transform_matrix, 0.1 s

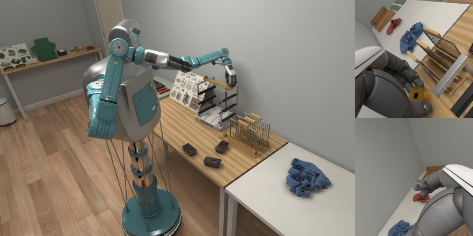R 418 -197 1549, 35 80 -49, 92 -39 1, 96, tips 15 -12 123, 21 106 124, 4 106 125. L 460 577 1125, 0 0 -100, -77 64 0, 23, tips 18 -28 125, 24 -65 125, 6 -67 125. Base. Camera 803 -1036 1871, -37 77 -52, 92 39 -8
right matrix: 0.184 0.920 0.347 0.418 0.457 -0.392 0.798 -0.197 0.870 0.012 -0.492 1.549; gripper: 0.096; thumb: 0.015 -0.012 0.123; index: 0.021 0.106 0.124; middle: 0.004 0.106 0.125
left matrix: -0.641 -0.768 0.002 0.460 -0.768 0.641 0.003 0.577 -0.004 0.000 -1.000 1.125; gripper: 0.023; thumb: 0.018 -0.028 0.125; index: 0.024 -0.065 0.125; middle: 0.006 -0.067 0.125
base: 0.000 0.000 0.000

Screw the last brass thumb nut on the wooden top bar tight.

right matrix: 0.184 0.920 0.345 0.419 0.457 -0.391 0.799 -0.196 0.870 0.011 -0.493 1.549
left matrix: -0.614 -0.790 0.002 0.461 -0.790 0.614 0.003 0.578 -0.004 0.000 -1.000 1.125; gripper: 0.027; thumb: 0.016 -0.026 0.125; index: 0.024 -0.066 0.125; middle: 0.006 -0.070 0.125
